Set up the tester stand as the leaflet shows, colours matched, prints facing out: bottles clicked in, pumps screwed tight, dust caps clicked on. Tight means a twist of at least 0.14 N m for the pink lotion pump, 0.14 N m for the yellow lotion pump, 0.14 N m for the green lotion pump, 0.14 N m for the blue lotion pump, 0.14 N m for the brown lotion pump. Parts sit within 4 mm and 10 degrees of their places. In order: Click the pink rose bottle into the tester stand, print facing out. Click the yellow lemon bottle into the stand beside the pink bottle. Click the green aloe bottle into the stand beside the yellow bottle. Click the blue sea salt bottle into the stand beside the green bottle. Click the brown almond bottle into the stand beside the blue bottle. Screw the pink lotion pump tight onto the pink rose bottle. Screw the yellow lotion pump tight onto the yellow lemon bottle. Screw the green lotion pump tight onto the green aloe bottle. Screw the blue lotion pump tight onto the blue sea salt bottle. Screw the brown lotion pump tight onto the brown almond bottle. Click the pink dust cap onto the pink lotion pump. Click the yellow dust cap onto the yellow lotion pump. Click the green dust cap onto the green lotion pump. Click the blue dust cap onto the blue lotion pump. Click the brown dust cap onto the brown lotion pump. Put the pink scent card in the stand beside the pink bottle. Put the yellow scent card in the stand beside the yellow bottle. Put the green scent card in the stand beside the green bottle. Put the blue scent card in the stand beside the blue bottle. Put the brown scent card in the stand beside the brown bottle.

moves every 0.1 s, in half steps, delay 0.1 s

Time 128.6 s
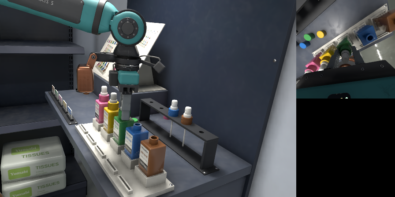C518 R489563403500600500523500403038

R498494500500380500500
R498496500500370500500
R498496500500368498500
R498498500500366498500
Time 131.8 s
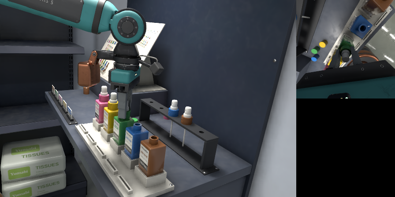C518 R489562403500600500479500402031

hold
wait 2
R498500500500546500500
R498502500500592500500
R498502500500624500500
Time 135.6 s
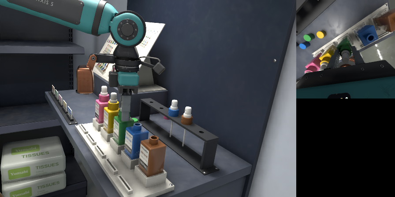C518 R489564403500600500520500402038

R498494500500412500500
R498494500500382500500
R498496500500372500500
R498496500500372500500
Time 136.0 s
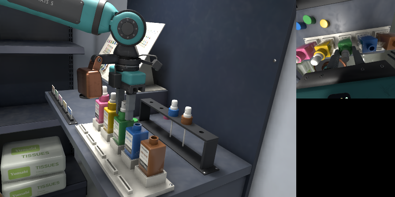C518 R489563403500600500574500433038

R498498500500372500500
R498498500500372498500
R498498500500372498500
R498496500500372498500
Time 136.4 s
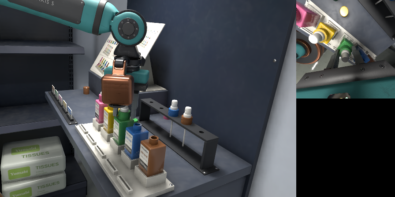C518 R489563403500600500600500497038

R498496500500372498500
R498498500500370500500
R498498500500370500500
R498498502500372500500
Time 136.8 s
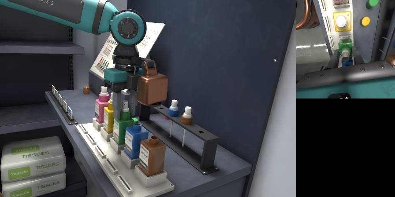C518 R489563403500600500571500570038

R498498502500372498500
R496498500500372498500
R496498500500372500500
R498496500500372500500
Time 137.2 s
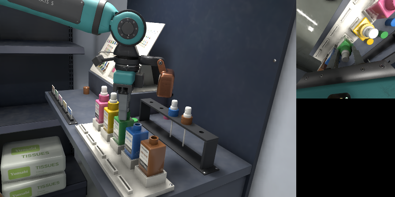C518 R489563403500600500499500600038

R500498500502372500500
R498498500502372500500
R498498500500378500500
R498496500500410500500
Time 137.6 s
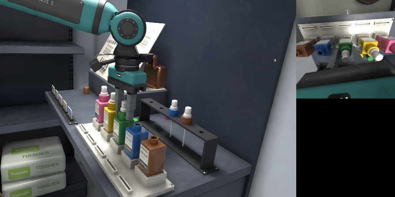C518 R489563403500600500421500562038

R498496500500446500493
hold
R498498500500492500493
hold
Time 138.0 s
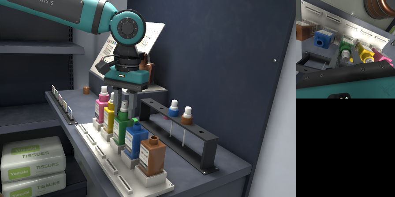C518 R489563403500600500409500541031

R498498500500508500500
R498500500500542500500
R498502500500582500500
R498504500500608500500
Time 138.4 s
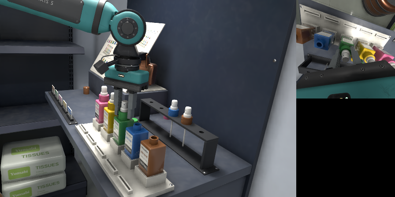C518 R489563403500600500420500560031

R498504500500616500500
R498504500500612500500
R498504500500602500500
R498502500500590500500
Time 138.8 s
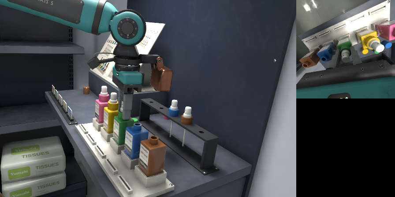C518 R489563403500600500476500597031

R498502500500580500500
R498502500500568500500
R498502500500558500504
R498502500500538500500
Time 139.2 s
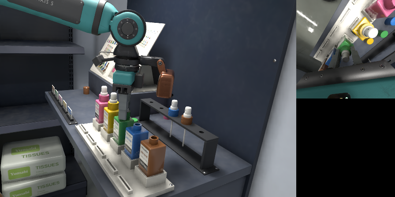C518 R489563403500600500519500598031

hold
R498500500500508500500
R498500500500504500504
hold
hold
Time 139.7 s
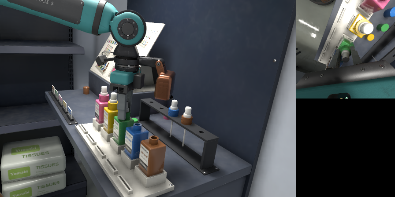C518 R489563403500600500527500596030

hold
hold
R498500500500502500515
hold
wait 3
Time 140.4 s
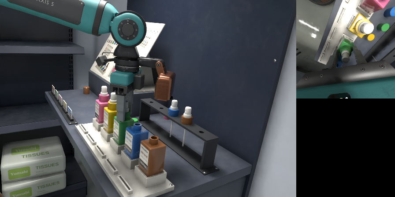C518 R489564403500600500527500596045

hold
R498472500
R498444500
R494406499500498500500
R494390499500490500500
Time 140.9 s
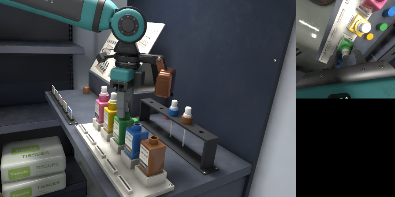C518 R489558403500600500527500596045

R500414500500454500500
R508454505500416500500
R519488512500390500500
R526498518500382500500
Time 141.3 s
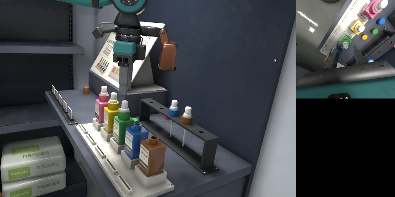C518 R489545404500600500495500600045

R532498521500382500500
R536498525500382500500
R542500527500382500500
R549502530500380500500
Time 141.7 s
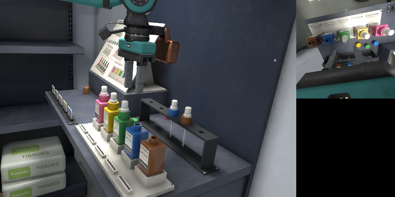C518 R495545407500600500429500570045

R553500534502380500500
R557502537502380500500
R562504539500382500500
R566506543500382500500
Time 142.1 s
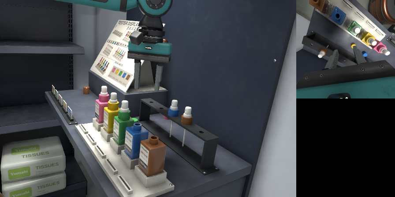C518 R504545413500600500401500512045

R568510544500382500500
R570514544500382500500
R566520541500390500500
R557524537500402500500
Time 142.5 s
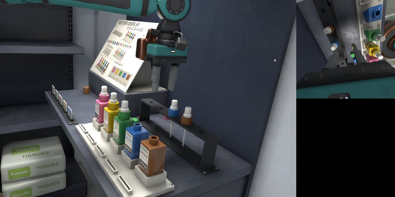C518 R517547420500600500419500442045

R540524527500424500500
R523520516500446498500
R508512505500470498500
hold
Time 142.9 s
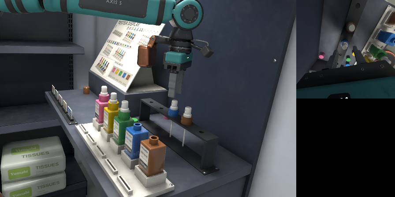C518 R525552425500600500458500409045

R498498500
hold
hold
R498516500
R498536500
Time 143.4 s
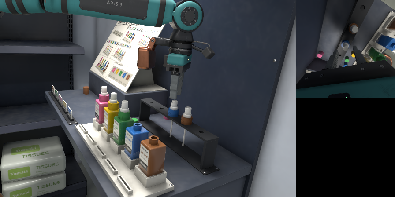C518 R526553426500600500464500407045

R498556500
R498562500
R498556500
R498542500
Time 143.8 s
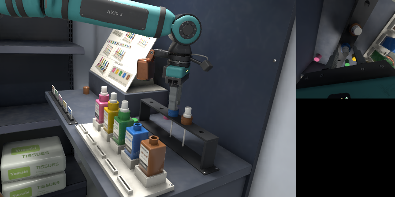C518 R526563426500600500463500407045

R498522500
hold
hold
hold
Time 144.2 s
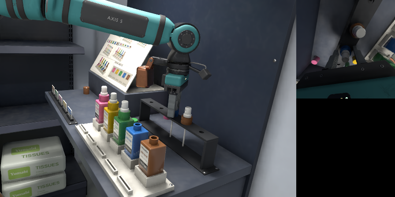C518 R525567426500600500463500407045

R498496500500500500460
R498496500500500500460
R498496500500500500469
hold
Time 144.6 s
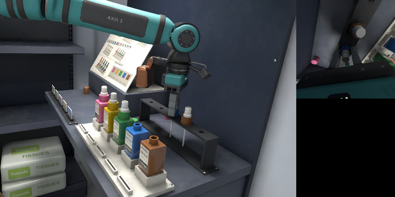C518 R525567426500600500463500407030

R498498500
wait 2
R498474500
R498448500
R498410500
R498386498
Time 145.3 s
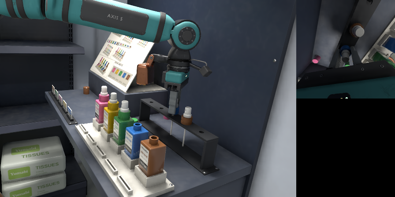C518 R526564426500600500463500407030

R494370495
R487368485
R471384460
R452408432
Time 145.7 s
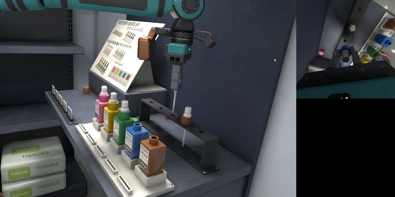C518 R525542425500600500463500407030

R436446407
R425478396
R422506390
R423518392
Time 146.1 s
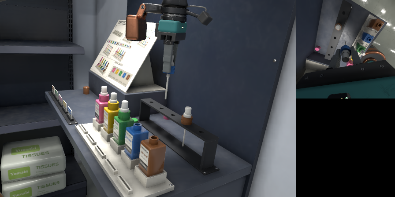C518 R515531411501600500464500407030

R429524402
R437524415
R453524438
R468522459
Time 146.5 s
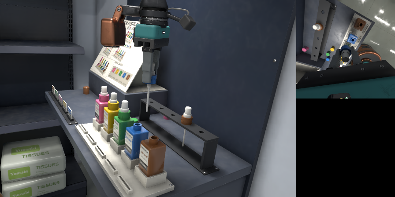C518 R501535391501600500463500407030

R484514479
hold
R496498500
hold
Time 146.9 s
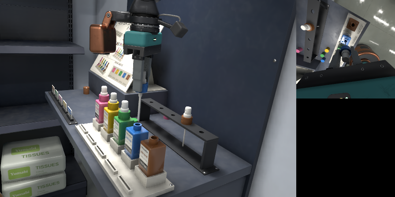C518 R499538387500600500463500407030

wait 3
R498506502
R498516502
R498532502
R498546500
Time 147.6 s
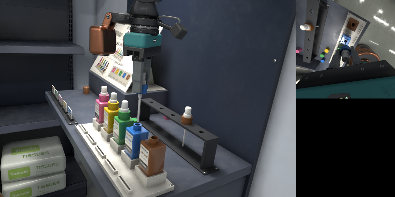C518 R498540387500600500463500407030

R498556500
R498562500
R498560502
R498556502
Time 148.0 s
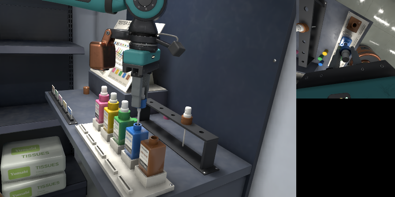C518 R498549387500600500463500407030

R496546502
R498534500
R498524500
R498516500
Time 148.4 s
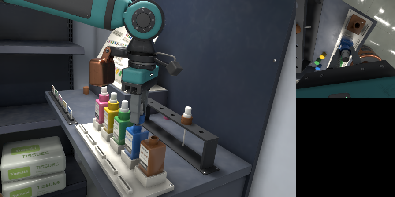C518 R498559387500600500463500407030

R498510500
R496510500
R496512500
hold
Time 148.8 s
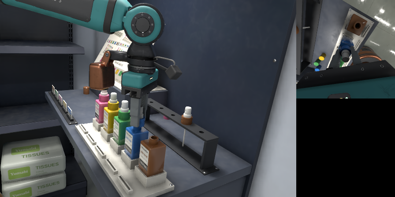C518 R499560387501600500463500407030

hold
R498498500500500500500
hold
R498498500500508500505
R498500500500546500500
